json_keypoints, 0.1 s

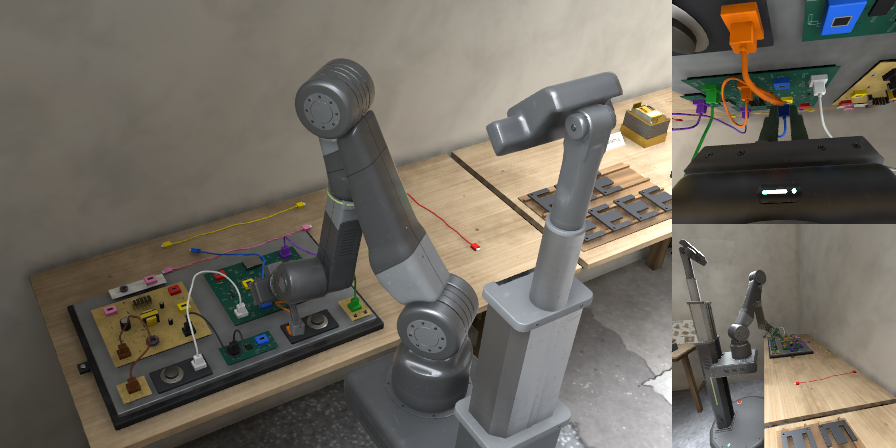R 400 183 94, 74 -1 -67, 1 100 -1, 15. Base. Camera -741 671 1206, 69 -39 -61, -48 -88 2
{"arm": {"points": [311.5, 184.7, 175.3, 400.0, 166.0, 94.5, 400.2, 200.9, 94.3]}, "base": [0.0, 0.0, 0.000]}

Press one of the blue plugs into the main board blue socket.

{"arm": {"points": [311.7, 183.4, 174.8, 400.3, 172.1, 94.0, 400.5, 192.1, 93.9]}, "base": [-0.1, 0.1, 0.000]}
